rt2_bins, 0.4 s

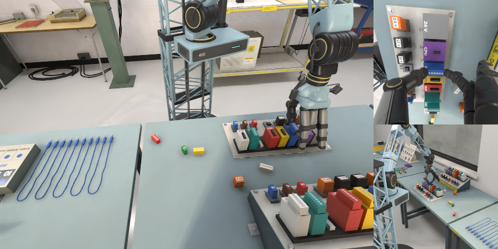R 680 58 106, 2 0 -100, 94 -35 2, 35, tips 0 -30 175, 30 106 172, 0 28 177, -30 96 176. Camera 964 -509 585, -67 30 -68, 44 90 -3

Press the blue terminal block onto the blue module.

0 128 128 116 128 128 128 221 128 128 128 128 128 128 128 128 128 128 128 128
